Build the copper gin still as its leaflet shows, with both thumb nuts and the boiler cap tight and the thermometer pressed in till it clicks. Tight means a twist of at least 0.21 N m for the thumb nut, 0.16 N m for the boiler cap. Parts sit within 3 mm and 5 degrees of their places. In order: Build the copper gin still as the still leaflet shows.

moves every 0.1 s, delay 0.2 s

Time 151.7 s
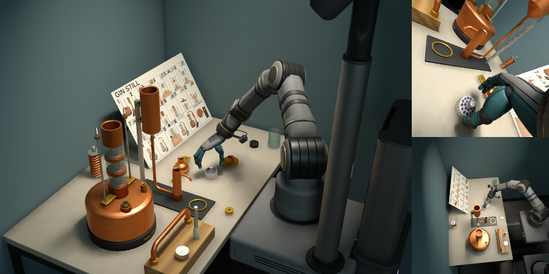C532 R505761626501600499402501481060t513504605i517576606m504576606e557660585

R500506500t500504500i500496500m500495500
R500505500t500504500i500496500m500495500
R500504500t500504500i500496500m500495500
Rt500504500i500496500m500494500
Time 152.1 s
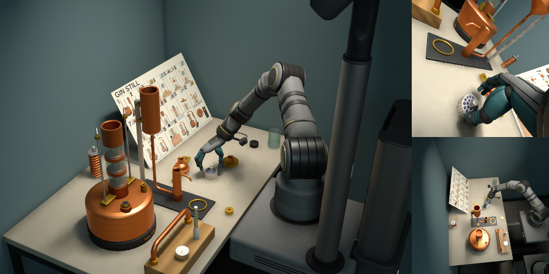C532 R505763627501600499402501481050t513508605i517571606m504570606e557662585

Rt500504500i500495500m500494500
Rt500504500i500495500m500494500
Rt500504500i500495500m500494500
Rt500504500i500494500m500494500
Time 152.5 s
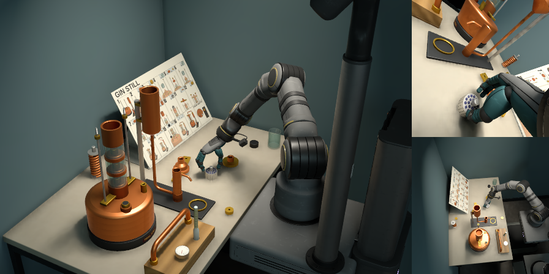C532 R505764627501600500402501481039t513513605i517566606m504564606e557662586

Rt500504500i501494500m500494500
Rt500504500i501494500m500494500
Rt500505500i500494500m500494500
Rt500505500i500494500m500494500
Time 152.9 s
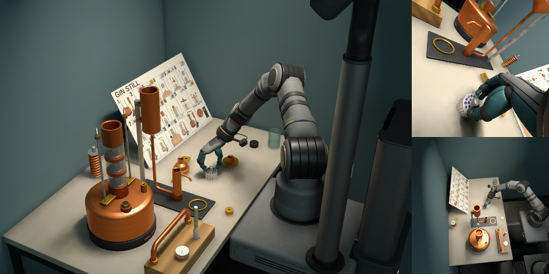C532 R505764627501600500402501481028t513517605i518559606m504556606e557662586

Rt499505500i500494500m500494500
Rt499505500i500494500m500494500
Rt500505500i500494500m500494500
Rt500505500i500493500m500494500
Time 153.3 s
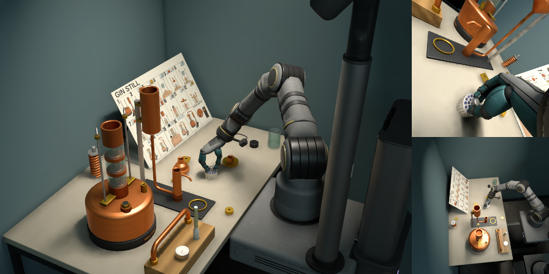C532 R505764627501600500402501481017t513522605i518553606m504550606e557662586

Rt500506500i500493500m500495499
Rt500503499i500497499m500498499
Rt501507498i499496498m500498498
Rt501509497i499496497m500497498
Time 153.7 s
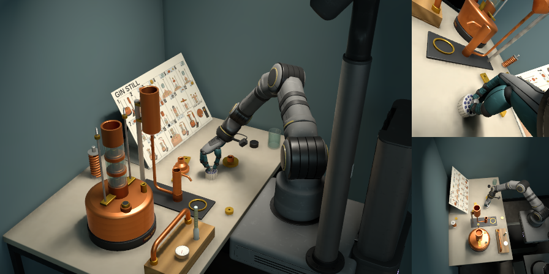C532 R505764627501600500402501481007t513526605i518546607m504544606e557662586

hold
R499500500t500509498i500493498m500496499
hold
hold
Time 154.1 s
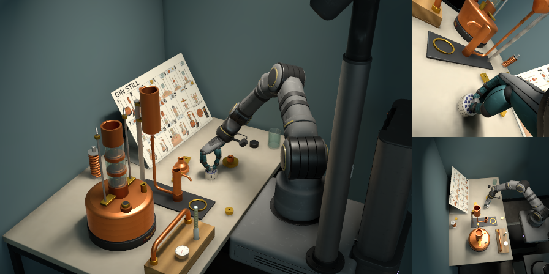C532 R505764627501600500402501481006t513527604i518547605m504544606e557662586

hold
hold
R500487500
R500473499
R498458495
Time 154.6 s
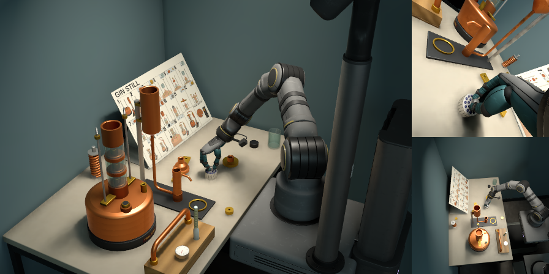C532 R505764627501600500402501481005t513527605i519545606m503543606e557662586

R495450490
R490444482500501500500t501510497
R486441473500502500500t501511496i499493497
R483440467500503500500t501512496m500496498
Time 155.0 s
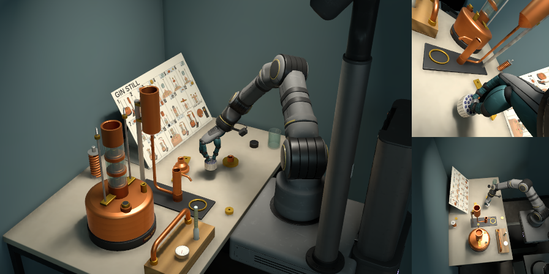C532 R505753625501600500402501481005t513527605i519545606m503544606e557654582

R481441463499503500500t501512496i498492496m500495497
R478442461499503500500
R476444460i499492497
R473445460499502500500m501496498
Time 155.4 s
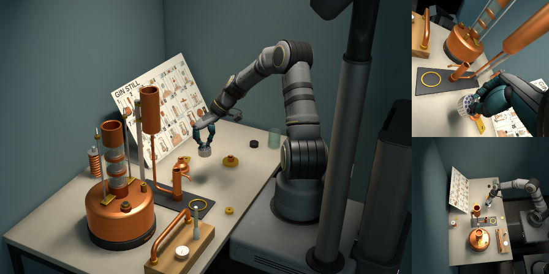C532 R499731614501600500401501484004t513527604i518546605m503543606e557639570

R472446460
R470447460
R469448460
R467449460500499500500
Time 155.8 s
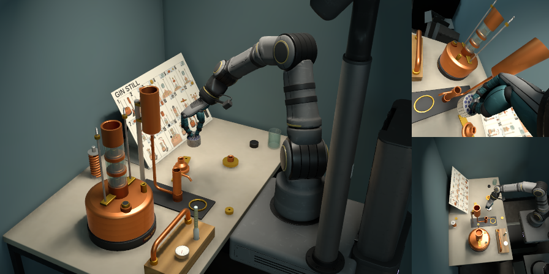C532 R490713601501600500401501487004t513527604i518546606m504543606e555628555

R466449461
R465449461
R464450461
R463451461499499500500
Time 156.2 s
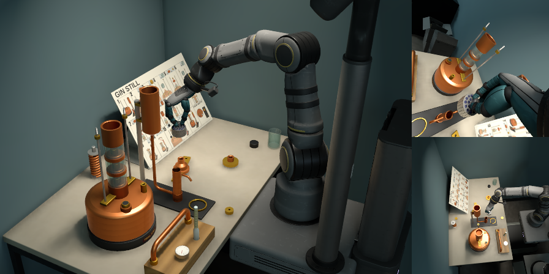C532 R479696588501600500401501486004t513527604i518546606m504543606e554623542

R462452461499498501500t500510497m500497498
R459454462t499508498i499494498
R456456463
R454463467500500500500
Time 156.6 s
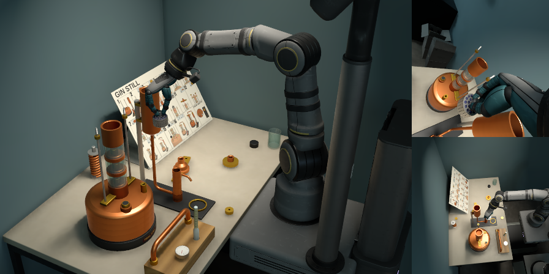C532 R466680575501600500401501485005t513527604i518546606m504543606e553622536

R452471472m500497499
R450483479500502500500
R450494486
R458504491500502501500t501510497i499493497m501496498
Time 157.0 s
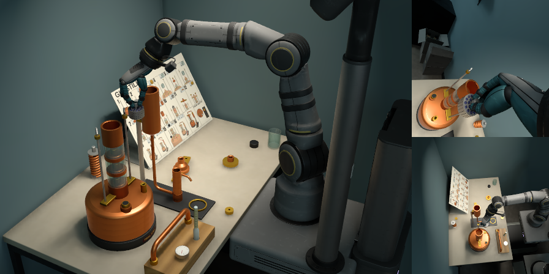C532 R451668565501600500401501485005t512527605i518546606m503544606e548623539

R468509495500502501500t501511497i499492497
R481509497t501512497m501495498
R490506499t501511497i499493497m500496498
R496504500t501509498i499494498
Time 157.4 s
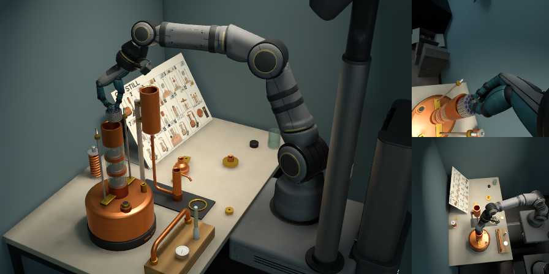C532 R438668562501600500401501487005t512527605i518546606m504544606e538628545

hold
hold
hold
hold
